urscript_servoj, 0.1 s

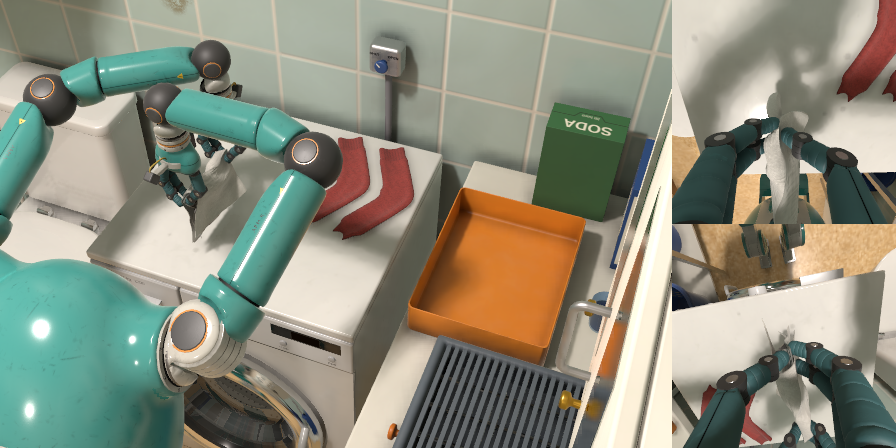R joints 142 49 -83 106 117 -88 4, 412 -11 1018, 3 -1 -100, 14 99 0, 0, tips 0 -3 145, 12 12 146, -12 16 146. L joints 136 34 -87 65 -67 93 -35, 560 -14 1002, -1 0 -100, -8 -100 1, 1, tips 0 5 143, 12 -12 145, -12 -14 145. Torso joints 384. Base. Camera -565 -744 2181, 63 28 -72, 37 -93 -3
servoj([2.4762, 0.8612, -1.4541, 1.8529, 2.0444, -1.5302, 0.0779]) # right
rq_move(255) # right
set_thumb([0.000, -0.003, 0.145]) # right
set_index([0.012, 0.012, 0.146]) # right
set_middle([-0.012, 0.016, 0.146]) # right
servoj([2.3717, 0.5966, -1.5173, 1.1282, -1.1625, 1.6288, -0.6156]) # left
rq_move(254) # left
set_thumb([0.000, 0.005, 0.143]) # left
set_index([0.012, -0.012, 0.145]) # left
set_middle([-0.012, -0.014, 0.145]) # left
set_torso([0.384])
set_base([0.000, 0.000, 0.0000])

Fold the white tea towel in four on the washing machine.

servoj([2.4746, 0.8137, -1.4520, 1.8218, 2.0367, -1.5236, 0.0927]) # right
set_thumb([0.000, 0.026, 0.124]) # right
set_index([0.012, -0.011, 0.135]) # right
set_middle([-0.012, -0.008, 0.136]) # right
servoj([2.3528, 0.6379, -1.5224, 1.1720, -1.1648, 1.6247, -0.6186]) # left
rq_move(255) # left
set_thumb([0.000, -0.020, 0.127]) # left
set_index([0.012, 0.009, 0.135]) # left
set_middle([-0.012, 0.007, 0.135]) # left
